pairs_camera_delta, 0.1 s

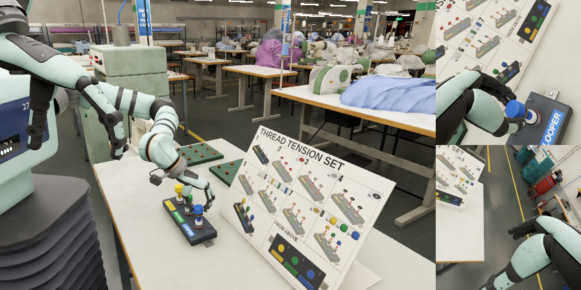R -153 -2 313, 1 93 37, 99 5 -14, 81, tips 13 -10 103, 18 89 104, 3 90 105. L -54 171 798, 3 93 36, -100 5 -7, 28, tips 13 -19 104, 20 -59 106, 5 -60 105. Base. Camera 1336, -1 -93 -37

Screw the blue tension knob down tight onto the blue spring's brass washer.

R: position x=+0 y=+0 z=-1 | L: position x=+0 y=+0 z=-1 rotation rx=+0.8 ry=-15.2 rz=-6.5 thumb thumb_x=+0 thumb_y=+0 thumb_z=+0 middle middle_x=+0 middle_y=+0 middle_z=+0 | base forward=+0 left=+0 turn_left=+0.0
